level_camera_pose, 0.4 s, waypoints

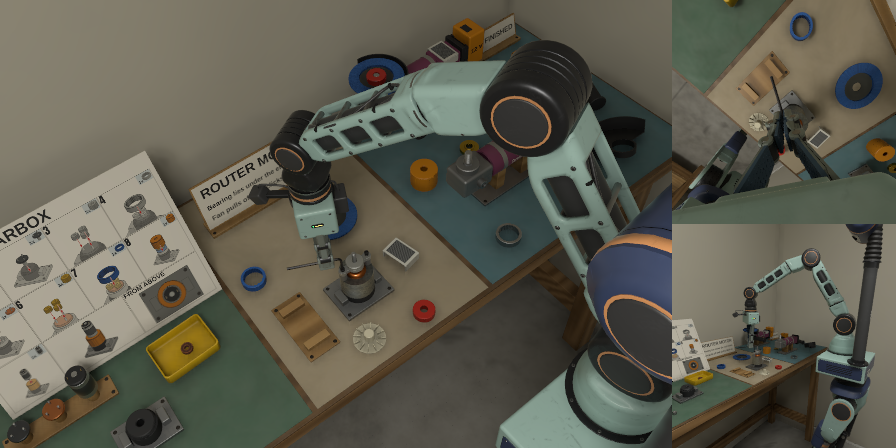R -114 975 665, 1 100 0, -16 0 99, 2. Base. Camera 1118, -8 80 60, 100 10 0
R472744416501600500484500599002 B500500500

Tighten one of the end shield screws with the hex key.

R473744421500600500556500583000
